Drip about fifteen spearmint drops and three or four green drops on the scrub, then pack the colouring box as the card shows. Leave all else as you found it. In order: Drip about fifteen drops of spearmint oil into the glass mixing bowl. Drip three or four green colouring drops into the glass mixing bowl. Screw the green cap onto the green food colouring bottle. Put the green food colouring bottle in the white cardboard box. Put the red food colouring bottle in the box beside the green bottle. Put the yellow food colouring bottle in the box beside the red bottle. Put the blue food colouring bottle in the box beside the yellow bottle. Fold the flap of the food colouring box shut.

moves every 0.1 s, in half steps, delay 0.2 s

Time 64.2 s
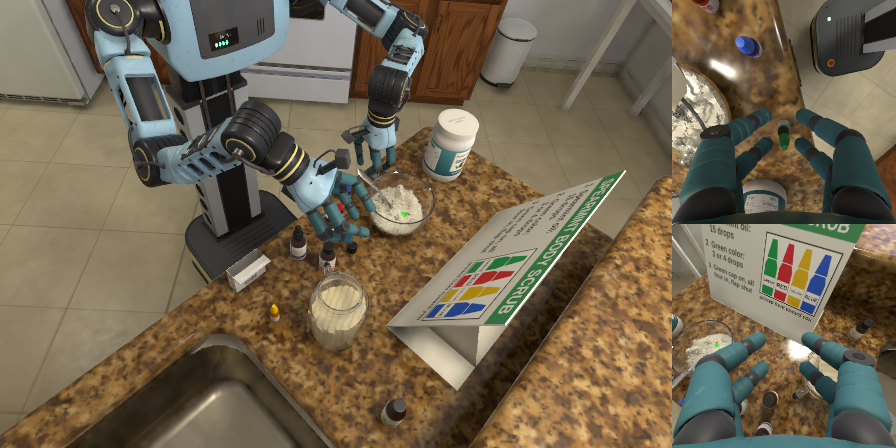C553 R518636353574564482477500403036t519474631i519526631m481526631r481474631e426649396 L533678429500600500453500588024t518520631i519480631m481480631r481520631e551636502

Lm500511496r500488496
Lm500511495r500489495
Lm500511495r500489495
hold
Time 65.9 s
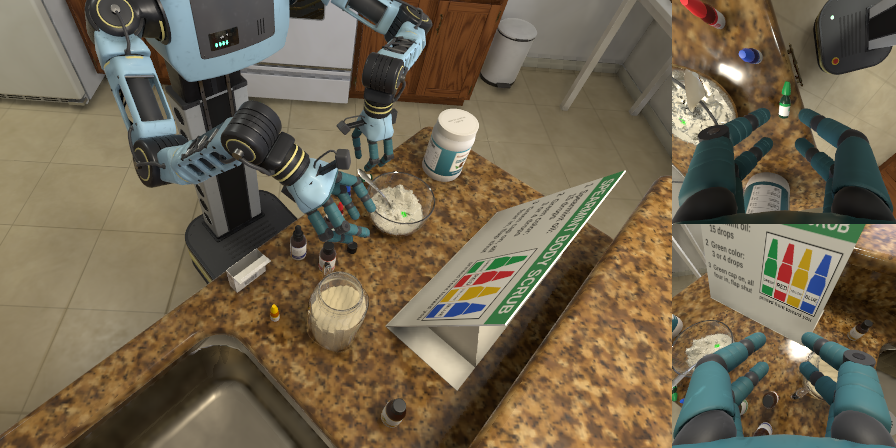C553 R518636353574564482477500403036t519474631i519526631m481526631r481474631e426649396 L530672429505600491462510592029t518523631i519478631m481478631r481522631e553632505

L478530499
L490526496
hold
hold
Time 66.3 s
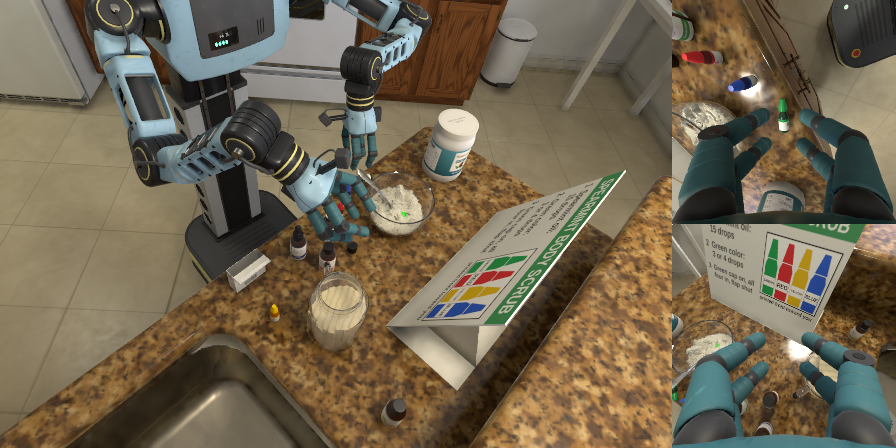C553 R518636354574564482477500403036t519474631i519526631m481526631r481474631e426649396 L524676429508598480476522595029t518523631i519478631m481478631r481522631e553635508

hold
hold
hold
L502518498
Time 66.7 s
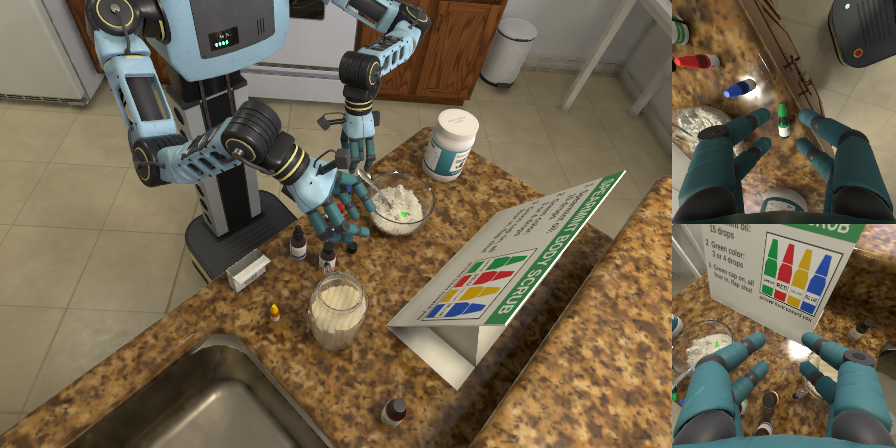C553 R518636354574564482477500403036t519474631i519526631m481526631r481474631e426649396 L524677429508598479476522595029t518523631i519478631m481478631r481522631e553635508

L505536493
L506548491498498500500
L506548491
L503538494
L501528496
